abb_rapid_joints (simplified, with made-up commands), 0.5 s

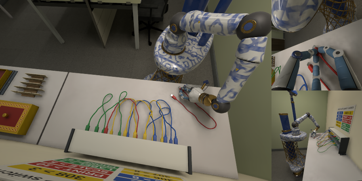R joints -74 57 -29 100 9 76 -26, 271 197 827, -31 -69 -65, 26 60 -76, 7, tips 0 -7 145, 13 5 145, -13 5 145. Torso joints 526. Base. Camera 706 168 1566, -32 -28 -90, -56 83 -5
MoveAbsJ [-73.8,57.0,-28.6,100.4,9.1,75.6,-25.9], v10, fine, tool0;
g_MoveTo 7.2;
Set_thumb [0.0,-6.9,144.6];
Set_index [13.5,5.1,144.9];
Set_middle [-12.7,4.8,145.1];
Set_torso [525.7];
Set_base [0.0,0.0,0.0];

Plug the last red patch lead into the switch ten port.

MoveAbsJ [-74.2,54.9,-29.1,101.0,8.3,77.0,-25.8], v40, fine, tool0;
g_MoveTo 0.0;
Set_thumb [0.0,-2.2,142.3];
Set_index [1.5,1.1,138.9];
Set_middle [-1.3,0.4,139.5];
Set_base [0.1,0.1,0.0];
